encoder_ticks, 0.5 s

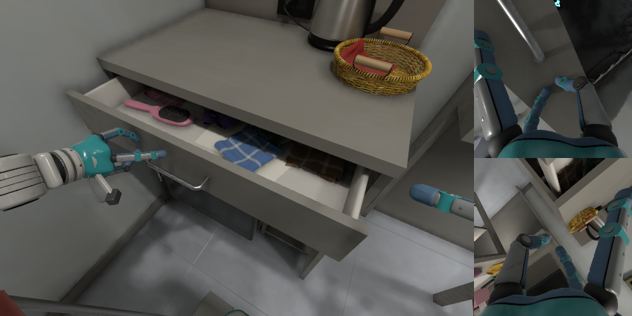R joints 40 44 -83 142 -10 -93 84, 345 -130 238, 77 18 -61, 59 15 79, 16, tips 0 -15 123, 96 0 109, 0 15 123, -96 0 108. L joints -29 27 -7 98 -31 -1 70, 326 419 46, 90 -1 -44, -42 -26 -87, 14, tips 0 14 123, 96 0 109, 0 -13 123, -96 0 109. Torso joints 448. Base. Head 31 49. Camera 143 41 408, 56 34 -75, 52 -85 0
2504,2546,1108,3668,1933,987,3008,16,0,-15,123,96,0,109,0,15,123,-96,0,108,1716,2358,1970,3161,1699,2036,2850,14,0,14,123,96,0,109,0,-13,123,-96,0,109,448,0,0,2048,2405,2601

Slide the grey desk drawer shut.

2504,2546,1109,3668,1934,988,3008,16,0,-15,123,97,0,109,0,15,123,-97,0,109,1769,2336,1980,3114,1698,2055,2839,19,0,14,124,96,0,108,0,-18,125,-96,0,108,448,0,0,2048,2404,2600
